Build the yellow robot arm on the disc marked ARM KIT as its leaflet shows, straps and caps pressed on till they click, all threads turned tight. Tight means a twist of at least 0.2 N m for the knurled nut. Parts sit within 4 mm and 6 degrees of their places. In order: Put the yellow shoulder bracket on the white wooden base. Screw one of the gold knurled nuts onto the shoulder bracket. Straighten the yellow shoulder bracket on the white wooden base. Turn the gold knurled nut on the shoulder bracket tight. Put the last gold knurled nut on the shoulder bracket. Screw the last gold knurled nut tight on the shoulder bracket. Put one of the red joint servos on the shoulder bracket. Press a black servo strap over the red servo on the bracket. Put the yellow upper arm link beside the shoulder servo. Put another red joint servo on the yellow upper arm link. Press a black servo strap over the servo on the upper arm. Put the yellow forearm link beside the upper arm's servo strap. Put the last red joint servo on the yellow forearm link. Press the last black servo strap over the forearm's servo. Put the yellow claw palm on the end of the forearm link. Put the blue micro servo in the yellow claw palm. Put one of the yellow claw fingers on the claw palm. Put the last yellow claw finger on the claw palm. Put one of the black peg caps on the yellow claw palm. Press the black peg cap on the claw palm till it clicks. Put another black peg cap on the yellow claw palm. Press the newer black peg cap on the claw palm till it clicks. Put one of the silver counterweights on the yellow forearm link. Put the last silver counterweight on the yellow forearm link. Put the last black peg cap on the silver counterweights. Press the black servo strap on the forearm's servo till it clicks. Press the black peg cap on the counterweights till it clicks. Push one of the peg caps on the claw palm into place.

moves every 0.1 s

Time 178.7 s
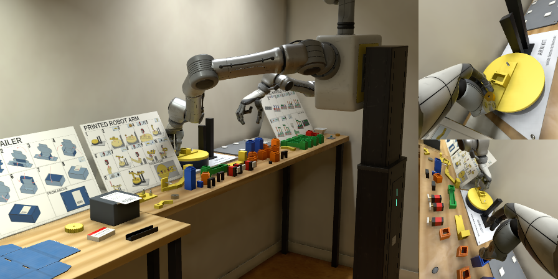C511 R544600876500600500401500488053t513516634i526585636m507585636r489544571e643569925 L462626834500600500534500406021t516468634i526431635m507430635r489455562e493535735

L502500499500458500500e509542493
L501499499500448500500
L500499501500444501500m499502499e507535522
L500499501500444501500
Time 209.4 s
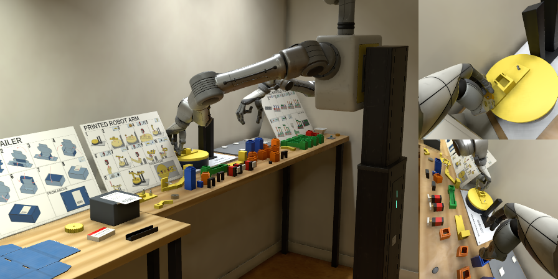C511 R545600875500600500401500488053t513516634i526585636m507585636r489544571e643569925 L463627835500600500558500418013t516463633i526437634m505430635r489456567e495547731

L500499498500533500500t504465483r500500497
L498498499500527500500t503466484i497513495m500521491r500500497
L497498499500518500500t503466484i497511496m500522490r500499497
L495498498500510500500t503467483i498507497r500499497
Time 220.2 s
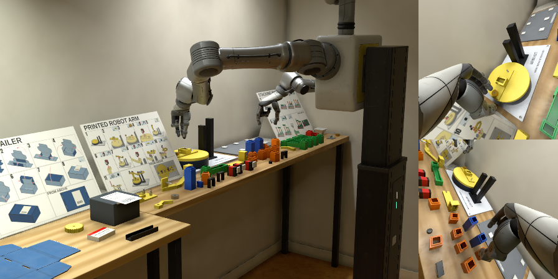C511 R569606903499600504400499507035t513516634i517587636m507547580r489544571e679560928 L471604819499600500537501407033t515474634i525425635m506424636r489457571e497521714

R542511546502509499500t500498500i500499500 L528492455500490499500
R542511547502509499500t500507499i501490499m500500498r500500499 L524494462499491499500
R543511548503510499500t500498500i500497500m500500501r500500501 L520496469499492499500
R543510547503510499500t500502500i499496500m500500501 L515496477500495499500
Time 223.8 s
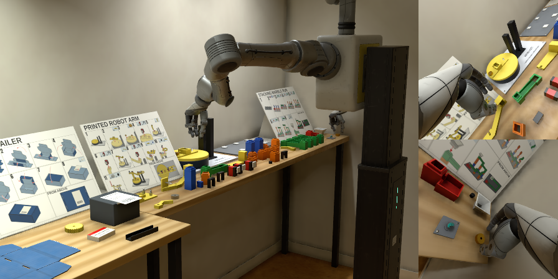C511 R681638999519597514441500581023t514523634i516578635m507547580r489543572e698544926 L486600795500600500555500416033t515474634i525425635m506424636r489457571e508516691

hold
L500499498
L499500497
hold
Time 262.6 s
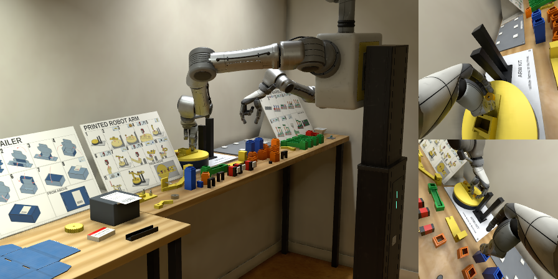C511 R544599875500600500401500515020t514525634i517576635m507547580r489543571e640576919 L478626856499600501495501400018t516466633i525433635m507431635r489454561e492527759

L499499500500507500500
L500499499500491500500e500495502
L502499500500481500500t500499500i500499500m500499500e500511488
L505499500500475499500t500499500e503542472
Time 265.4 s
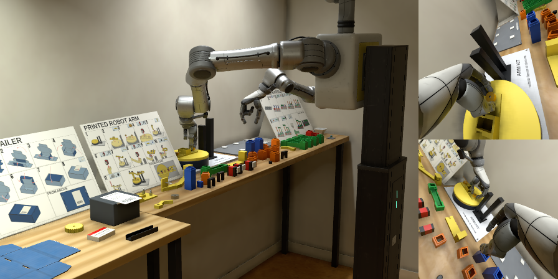C511 R544599875500600500401500515020t514525634i517576635m507547580r489543571e640576919 L478625857499600500496500400022t515469634i525431634m507430635r489455561e492527759

L505500500500473499500
L502500499501469500500
L501499499501467501500i500501500
L501499500501458501500t500498500
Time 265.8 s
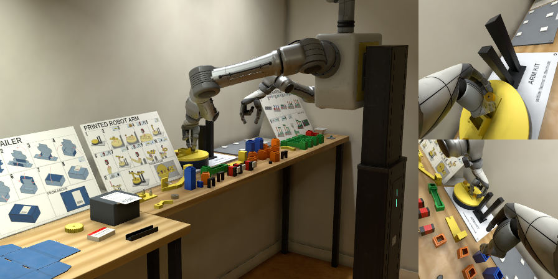C511 R544599875500600500401500515020t514525634i517576635m507547580r489543571e640576919 L479625857500600500539500408022t516468633i525431634m507429635r489455561e494545749

L501500501500448501500
L501500501500443501500e516537528
L501499500500444501500t500499500i500498501r500502511
L502499500500456501500t500493498i500501500m500503499r500501509e514519536
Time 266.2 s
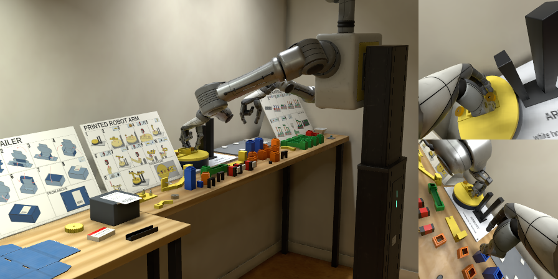C511 R544599875500600500401500515020t514525634i517576635m507547580r489543571e640576919 L478625857500600502593500464022t515468634i525431635m507429635r489456564e501561758

L502500500499472501500t501487496i499504499m500505498r500500503
L502500500498495500500t501484496i499507498m500507498r500500497
L501500499499517500500t501485496r500500497
L501499499499537500500t501488497i499506499m500505499r500500497e488484474
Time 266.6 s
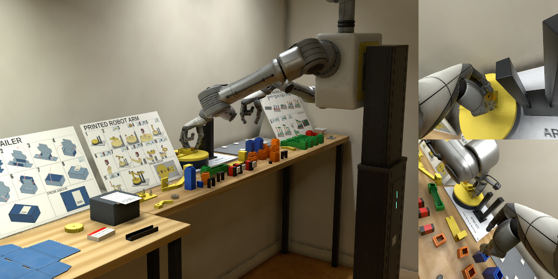C511 R544599875500600500401500515020t514525634i517576635m507547580r489543571e640576919 L478625857500600501597501476019t516466634i525431635m507431634r489456566e502562761

L501500499499550500500t500490497i500505499m500504499r500499497
L501500499500557500500t501488496r500499497e485470471
L501500499501557499500t501486496i499506498m499505498r500499497
L501500499501547499500t501485496
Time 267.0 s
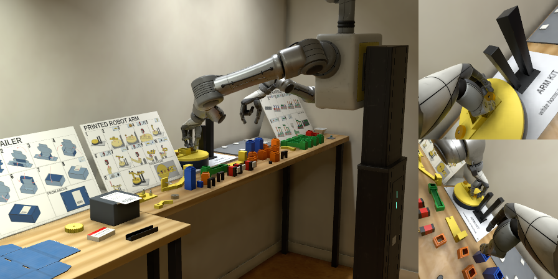C511 R544599875500600500401500515020t514525634i517576635m507547580r489543571e640577919 L478626857499600500550500414019t516467633i526432635m507431634r489455562e495550750

L501499499501535499500t501485496r500499498
L501499500500529499500t501485496e492459518
L501499500500527499500t501486496i499507498r499499499
L500499500500524500500t501485496e498469525
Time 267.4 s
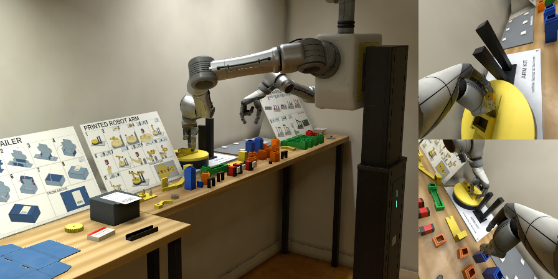C511 R544599875500600500401500515020t514525634i517576635m507547580r489543571e639577919 L478626856500600500505500400019t516466634i525431635m506431634r489454560e492533755

L500499500500521500500t501486496r500499500
L501498500500515500500t500486496
L502498501500508500500t500486496
Lt500486496
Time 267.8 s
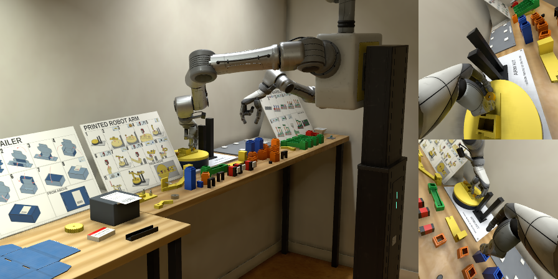C511 R544600875500600500401500515020t514525634i517576635m507547580r489543571e640576919 L478626856499600501483501401019t516466634i525431635m506432634r489453560e492530759

L502499500500500499500t500486496
Lt500486496
Lt500487496
Lt500493498i500503499m500502499
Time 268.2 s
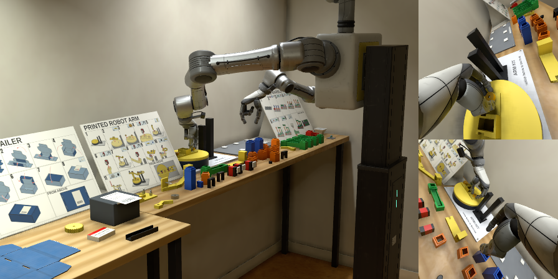C511 R544599875500600500401500515020t514525634i517576635m507547580r489543571e640576919 L478626856500600501483501401019t516466634i525431635m506431634r489453560e492530759

L502499501500501500500t500499500i500499500m500499500
L501499500500495501500t500501500
L501499500500485500500i500499500m500499500e499496501
L503499500500479500500m500499500e500515488
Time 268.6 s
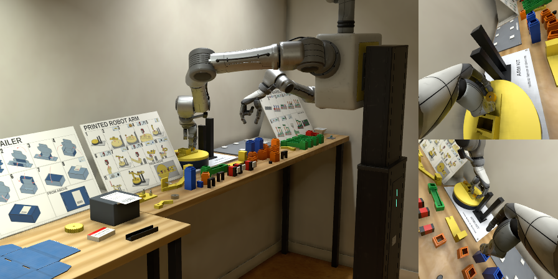C511 R544600875500600500401500515020t514525634i517576635m507547580r489543571e640577919 L478625857500600500497500400023t515469634i525430635m506430634r489453560e492528759

L505500500500474500500m500499500e504543475
L503500499501469500500m500501500
L500500498501467500500m500501500
L500500499501461501500
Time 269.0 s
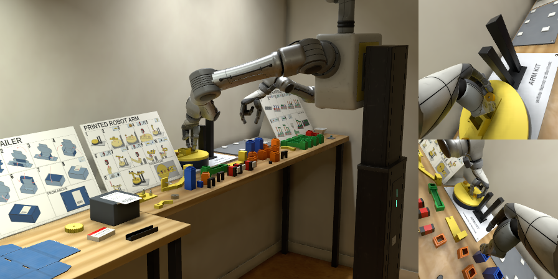C511 R544599875500600500401500515020t514525634i517576635m507547580r489543571e640577919 L478625857501600500542500409023t515468634i525430635m506429635r489453560e494545749

L501500500500450501500
L501500501500444501500e516538524
L501500501500442501500t500501501i500498501m501499501r500501503
L501500500500451501500i500502501m501498501r500503511e516523538
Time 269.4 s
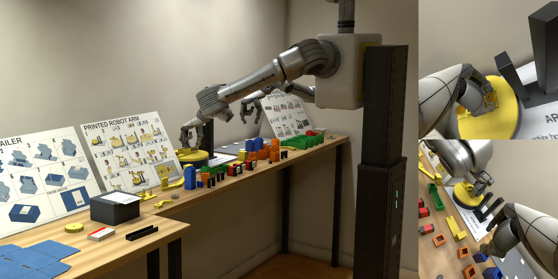C511 R544599875500600500401500515020t514525634i517576635m507547580r489543571e640576919 L478625857501600502595500467024t515469634i525428636m507429635r489454563e501562757

L502499499499467501500t500497499i500501500m501500500
L502499499498488501500t501488497i500506498m500506498r500501504
L502500498498510501500t502482495i499508497m499509497r500500497
L501500498499531500500t501483495m499509497r500500497
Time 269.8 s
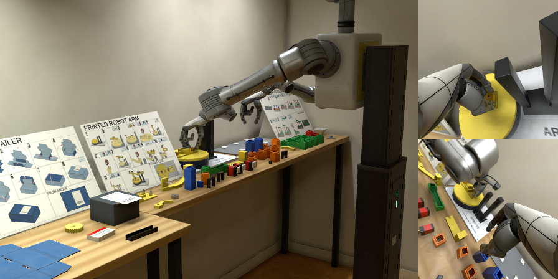C511 R544600875500600500401500515020t514525634i517576635m507547580r489543571e640576919 L479626857499600500596501473018t516465634i526432635m506430635r489456568e503564762

L500500498500547500500t501485495m500509497r500500497e485478467
L500500498500555500500t501485495r500500497
L500500498500558500500t501485496
L500499498501551499500t501485496i499505499r500499497e486460491
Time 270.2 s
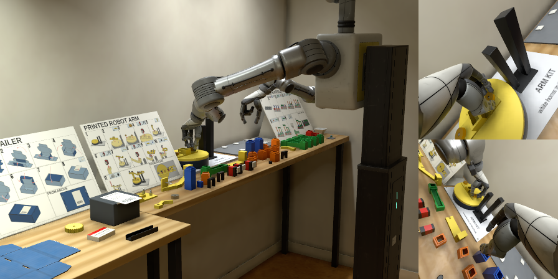C511 R544599875500600500401500515020t514525634i517576635m507547580r489543571e640577919 L479626857499600500547500412018t516466634i525433634m506431635r489456565e497553749

L500499499501539499500t501484495r500499497
L500499499501531499500t501484495r500499497
L500499499500529499500t501485496m500507498r500499498
L499499500500526500500t500492498i500502499m500504499r500499500
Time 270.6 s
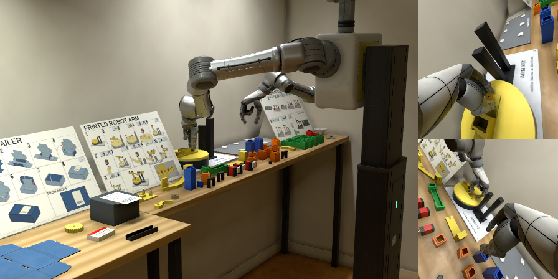C511 R544599875500600500401500515020t514525634i517576635m507547580r489543571e640576919 L478626856500600500502500400018t516466634i525433635m506431635r489454561e492535753

L499499500500522500500t500501500i500501500m500501500r500501501
L500499500500511500500i500499500m500499500
L501499500500495500500t500501500e500497504
L502499499499482500500i500499500m500498500e500513490
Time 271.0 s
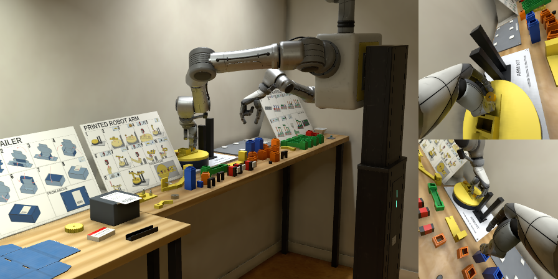C511 R544600875500600500401500515020t514525634i517576635m507547580r489543571e640576919 L478626857499600500496500400022t515469634i526431635m506430635r489456562e492528759

L504499499500475499500t500500499i500499500e503540476
L503500499501470500500
L501500499501467501500t500499500
L501500500501461501500m500501500
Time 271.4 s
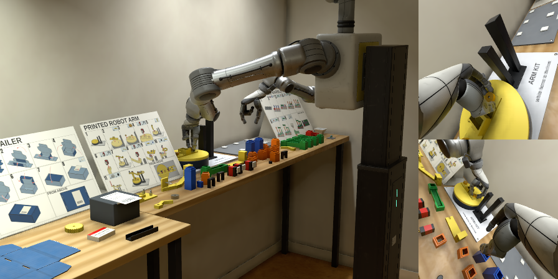C511 R544599875500600500401500515020t514525634i517576635m507547580r489543571e640576919 L478626857500600500540500409023t515469634i526430635m506429635r489456562e494545749

L501500501500451500500i500501500e514542508
L501500501500445500500
L501499501500442501500e517532536
L502499500500450501500i500501500m500503500r500501509
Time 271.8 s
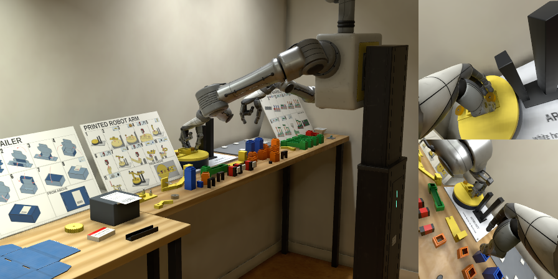C511 R544599875500600500401500515020t514525634i517576635m507547580r489543571e640576919 L478625857501600502594500466023t515469634i526431635m506430635r489456563e500561756

L503500500499465501500t500494499i499501500m500502500r500501508
L502501499498486501500t501488497i499504499m500505498r500500503
L502500498498508501500t501483495i499506498m500508497r500500497
L501500498499529500500t501488496m500507497r500500497e490487480
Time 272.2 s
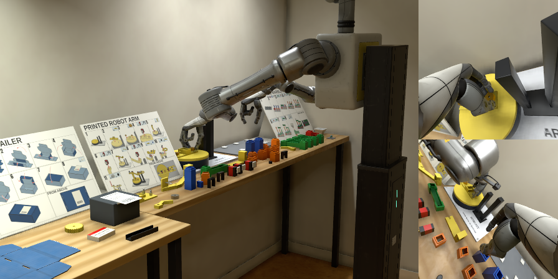C511 R544600875500600500401500515020t514525634i517576635m507547580r489543571e640576919 L478626857499600501597501474018t516465633i525433635m507430635r489457567e503564762

L501500498500546500500t500490497i499504499r500500497
L501500498500555500500t500488497i499504499m500507497r500499497e484471467
L501500498500558499500t501486496i499505499m500508497r500499497
L500500498500551499500t501485496r500499497
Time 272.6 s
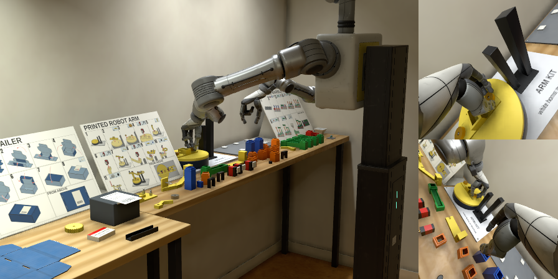C511 R544599875500600500401500515020t514525634i517576635m507547580r489543571e640577919 L479626857499600500549500413018t516466633i525433635m507430635r489456563e496552750

L500499498501539499500t501486496r500499497
L500499499501531499500t500486496e491462512
L500499499500528499500t500486496r500499499
L500499499500526500500t500491497i500503499m500505498
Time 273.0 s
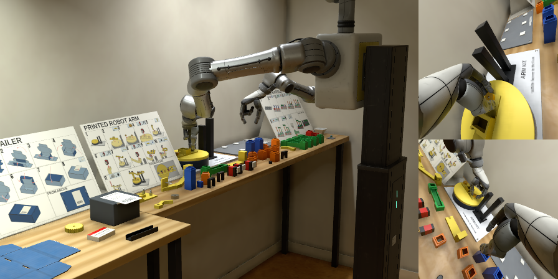C511 R544599875500600500401500515020t514525634i517576635m507547580r489543571e640576919 L479626856500600500504500400018t516466634i525433635m507430635r489454561e492536753

L499499500500522500500t500498500i500501500m500501500
L499499500500515500500t500501500i500499500m500499500r500501501
L499498500500500500500
L500499499500486500500i500499500m500499500e500501496
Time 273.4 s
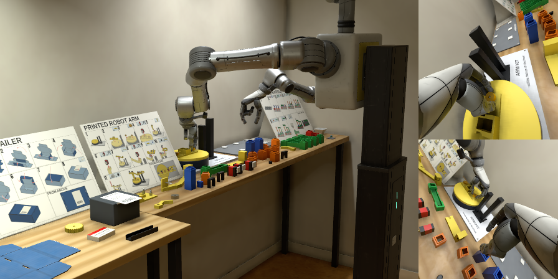C511 R544600875500600500401500515020t514525634i517576635m507547580r489543571e640577919 L478626857499600501493501400022t515469634i526431635m507429635r489455562e492527760

L504499500500478499500t500500499i500499500m500499500e501529481
L505500499500472499500e505551472
L501500499501469500500t500499500i499500500m500501500
L500499499501466501500m500501500
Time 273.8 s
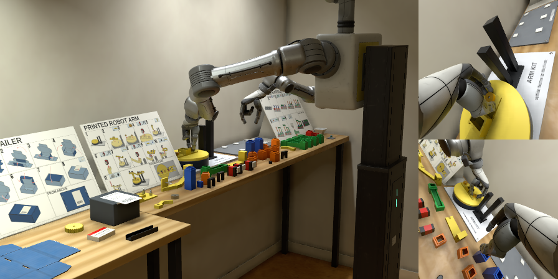C511 R544599875500600500401500515020t514525634i517576635m507547580r489543571e640577919 L478626857500600500534500406023t515469634i525431635m507429635r489455562e494542750

L501500500500457501500
L501500501500447500500e514539517
L501500501500443500500
L501500500500445501500t500501500i501499500m500499500r500501510
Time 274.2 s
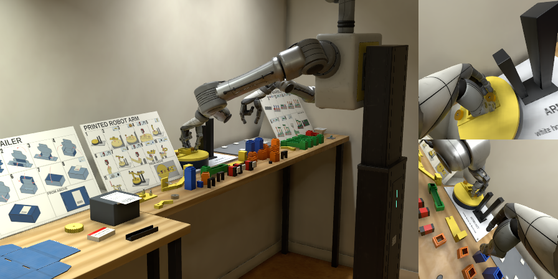C511 R544599875500600500401500515020t514525634i517576635m507547580r489543571e640576919 L478625857501600501590500457023t515469634i525431635m507429635r489455562e499558754

L502500500499457501500t500494499i501502500m500502500r500501509e514519536
L503500500499474501500t501487497i500505499m500505498r500500503
L502499499499498501500t501483495i499507498m500508497r500500497
L501500498499519501500t501486495r500500497
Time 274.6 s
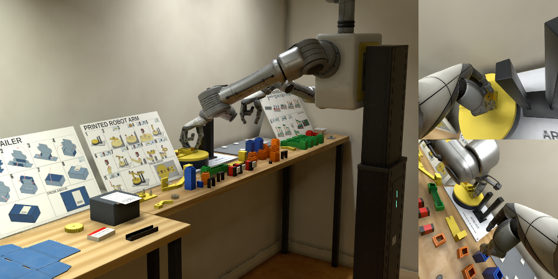C511 R544600876500600500401500515020t514525634i517576635m507547580r489543571e639577919 L478626857500600502598501479018t516465633i525433635m507430635r489456567e503563762

L501500498499538500500t501486496i499506498m499508497r500500497
L500499498499551500500t501486496r500500497e485474468
L500500498499557500500t501486496r500499497
L500500498500556500500t501486496r500499497
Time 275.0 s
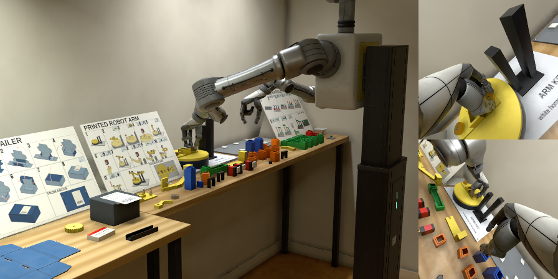C511 R544599875500600500401500515020t514525634i517576635m507547580r489543571e640576919 L479626857499600499558500418017t516466633i525433634m506431634r489456564e497554751

L500499498501546499500t501486496r500499497e488462496
L500499499501534499500t500485496r500499498
L500499499501528499500t500486496r500499498
L499499499500527499500t500485496r500499499e495460524
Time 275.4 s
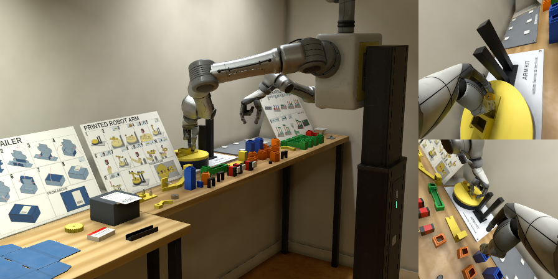C511 R544599875500600500401500515020t514525634i517576635m507547580r489543571e640576919 L479626856500600500510501400017t516466634i525433634m506431634r489454560e493538752

L498499499500525500500t500485496m501507498e498470524
L499498500500521500500t500485495
L500498500500514500500t500486496i499505499
Lt500486496
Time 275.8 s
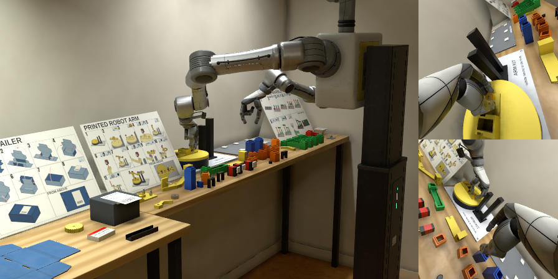C511 R544600875500600500401500515020t514525634i517576635m507547580r489543571e640576919 L478626856499600501484501401018t516466634i525433635m507430635r489454560e492530758

L500499500500502500500t500487496m499507498
Lt500488497i499504499m499506498
Lt499489497
L501499500t499490497
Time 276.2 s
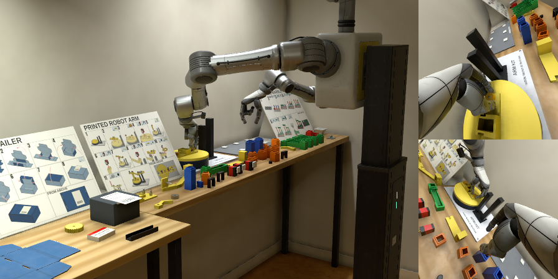C511 R544599875500600500401500515020t514525634i517576635m507547580r489543571e640576919 L478626856499600501483501402018t516466634i525433635m506430635r489454560e492531758

Lt499489497
Lt499489497
Lt499489497
Lt499489497
Lt499495499i500502500m500503499
Lt500499500i500501500m500501500
L500499501500495500500t500501500i500499500m500499500
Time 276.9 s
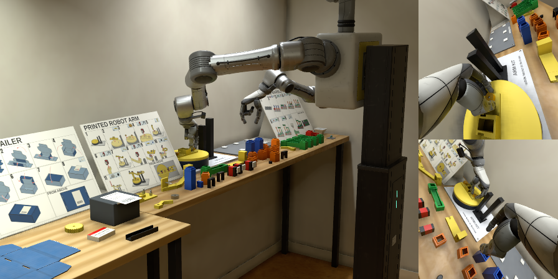C511 R544599875500600500401500515020t514525634i517576635m507547580r489543571e640576919 L478626856499600501484500401020t516467634i526433635m506430635r489454560e492531758

L499500500500486500500e500497499
L501500500500479500500t500500499i500498500m500499500e501514487
L504500500500473499500t500500499m500498500e504540477
L503500499501469500500m500499500e509553475
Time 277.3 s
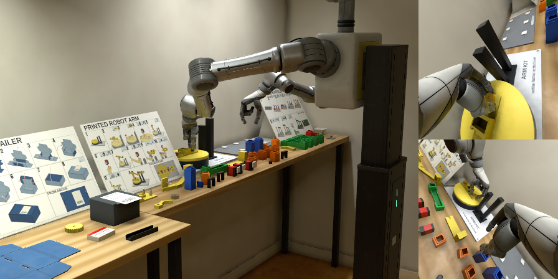C511 R544600875500600500401500515020t514525634i517576635m507547580r489543571e640576919 L478626857500600499517499402023t515469634i526431635m506428635r489454560e493536753

L501499499501467501500
L501499500501461501500
L502500501501451500500
L501500501501444500500e517539524
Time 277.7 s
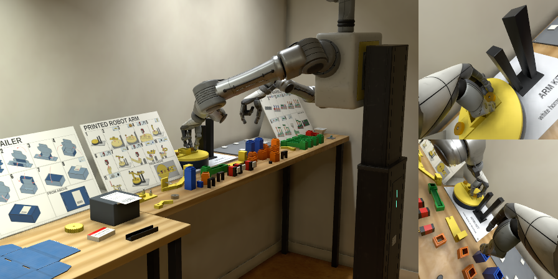C511 R544599875500600500401500515020t514525634i517576635m507547580r489543571e640576919 L478625857501600501573500432023t515469633i526430635m506428635r489454560e498556750

L501500501500442501500t500502501r500502505
L502500500499451501500t500499501i500502500m500503500r500503511e516523540
L503500500499467501500t500497500m500502500
L502499500498489501500t501490498i499505499m500505499r500500503
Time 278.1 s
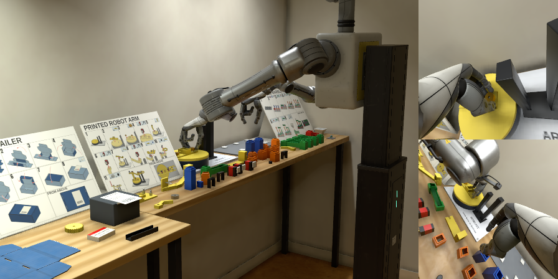C511 R544600876500600500401500515020t514525634i517576635m507547580r489543571e640576919 L478626857500600502599501486021t516468634i526432635m506429635r489457570e504566762

L502499498498510500500t501484495i499508498m500508497r500500497
L501499498499530500500t501485496
L501499498500547500500t501486496i499508498m500509497r500500497e485478468
L501499497500556500500t501486496m500508497r500500497
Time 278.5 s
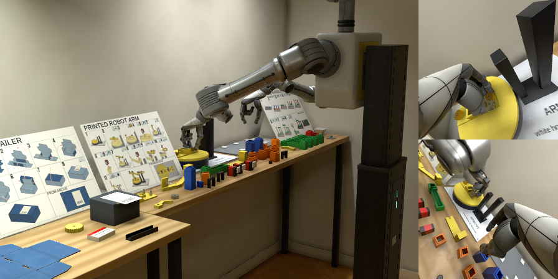C511 R544599875500600500401500515020t514525634i517576635m507547580r489543571e640576919 L479626857499600500579501439017t516466634i526434635m507431635r489457566e501561755

L500500497500558500500t501488496i499506498r500500497e483463477
L500499498500551499500t500490497i499505499m500506498r500499497
L500499498501539499500t500491498i499504499r500499497
L500499499501532499500t500491498i499503499m500505498
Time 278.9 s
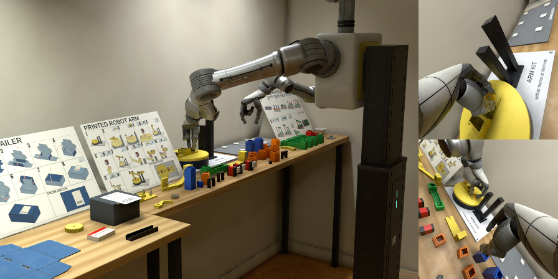C511 R544599875500600500401500515020t514525634i517576635m507547580r489543571e640576919 L479626857499600500522500403018t516467634i525434635m507431635r489456562e494545749

L500499499500529499500t500492498m500504499r500499498
L499499499500526499500t500496499i500501500m500502500r500499500
L499498499500522500500t500499500i501500500m500500501r500500501
L499498500500509500500t500501500m500499500e500489515
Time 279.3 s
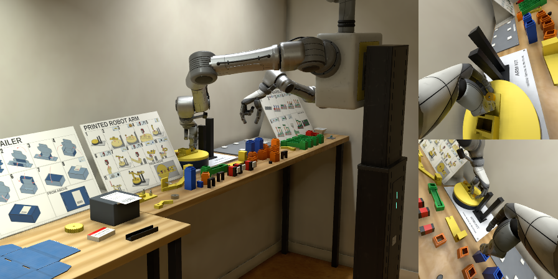C511 R544599875500600500401500515020t514525634i517576635m507547580r489543571e640576919 L478626857499600501488501401020t516468634i526433635m507430636r489455562e492531757

L500499500500492500500i499500500r500501501e500498502
L502499499500479500500t500500499i499499500m500499499e501518486
L504500499500472499500t500500499i499499500m500498500e506545474
L503500499501469500500t500501500i500499500e510554477
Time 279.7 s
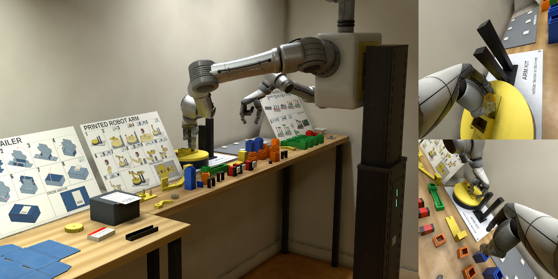C511 R544599875500600500401500515020t514525634i517576635m507547580r489543571e640576919 L479626857500600500520500402023t515469633i525431635m507428635r489456563e493538752

L501500499501467500500m500499500
L501500500500458500500t500500501
L501500501500448501500t500499500m500501500e516541513
L501500501500443501500
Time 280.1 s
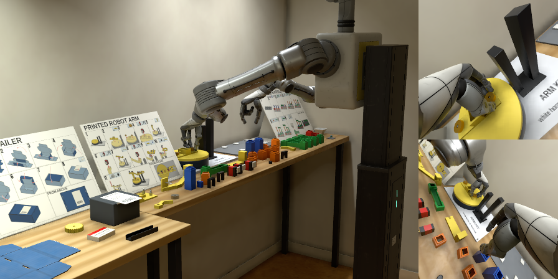C511 R544599875500600500401500515020t514525634i517576635m507547580r489543571e640576919 L478625857501600501576500435024t515469634i525431636m507428635r489456563e498557750

L501499501500443501500t500499500i500502500r500501509
L502500500500454501500t500498500m500503500e515521538
L502500500499470501500t500495499i500503499m500503499r500500505
L502499499498493501500t501489497i499506498m500505498r500499498
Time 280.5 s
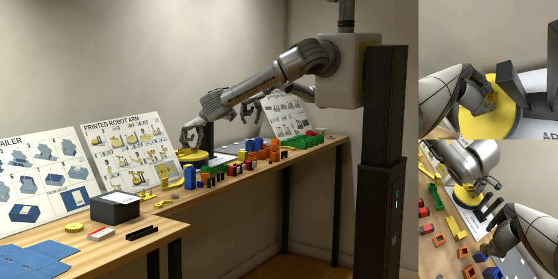C511 R544600876500600500401500515020t514525634i517576635m507547580r489543571e640576919 L478626857500600502599500486020t516468634i526433635m507430635r489457571e504566763

L502499498499514500500t501484496i499507498m500507497r500500497
L501499498499534500500t501486496r500500497
L501499497499550500500t501486496i499508498m499509497r500500497e485477467
L501499497500557500500t501487496i499507498m499508497r500500497
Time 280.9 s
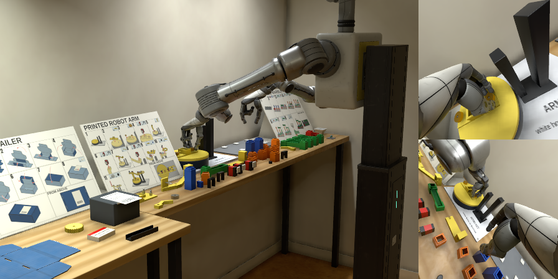C511 R544599875500600500401500515020t514525634i517576635m507547580r489543571e640576919 L479626857499600500576500435017t516466634i526434635m507431635r489457566e500561754

L500500497500557499500t500489497i499506498m500507498r500500497e483461479
L500499498501549499500t500490498i499505499m500506498r500499497
L500499498501538499500t500491498i499504499r500499497
L500499499501531499500t500492498i499503499m500504499
